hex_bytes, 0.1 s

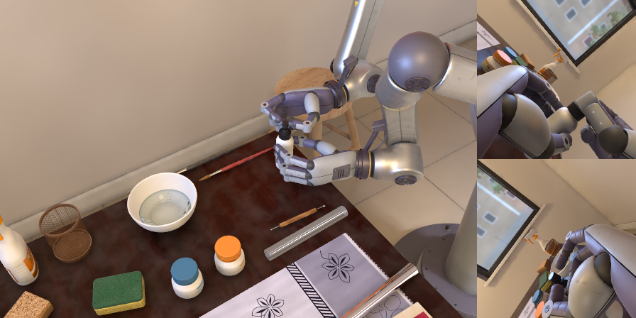R 41 736 803, -38 4 -92, -92 5 38, 5, tips 17 32 113, 25 70 114, 6 36 99, -11 30 88. L 47 789 807, -76 3 65, 65 9 75, 30, tips 17 -27 136, 25 -75 138, 5 -74 138, -14 -72 134. Camera 901, -5 71 70, 100 7 0

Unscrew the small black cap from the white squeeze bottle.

80D80281B800800800F38800800800800800800800800800800800800800800800800800800DA5800800800800800800800800800800800800
